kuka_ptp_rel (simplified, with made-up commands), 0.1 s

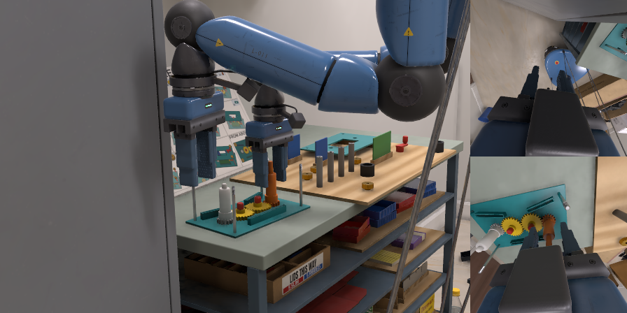R joints -21 5 85 1 -91 34, 441 -75 63, -1 1 -100, -22 -98 -1, 47. L joints 14 -7 119 0 -112 -14, 371 289 173, 0 0 -100, 0 -100 0, 39. Torso joints 833. Base. Camera -204 1116 451, 51 -83 -24, -86 -51 -4

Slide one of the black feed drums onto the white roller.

R: PTP_REL {A1 0.31, A2 -0.32, A3 3.06, A4 0.00, A5 -2.74, A6 -0.28}
